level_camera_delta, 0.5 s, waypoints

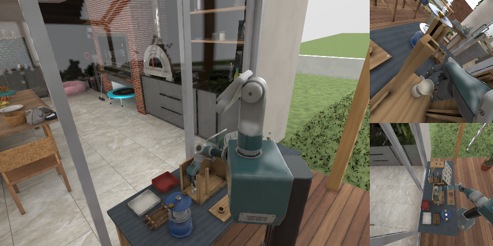R 14 944 1082, -2 100 -2, -66 -3 -75, 19, tips -6 22 124, 35 68 125, 6 45 70, -10 42 62, -21 40 56. Base. Camera 1803, -2 43 90, 100 5 0

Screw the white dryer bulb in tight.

R500501500500500500481t516514500i490485496m500500499r500500499l499500499 B500499500
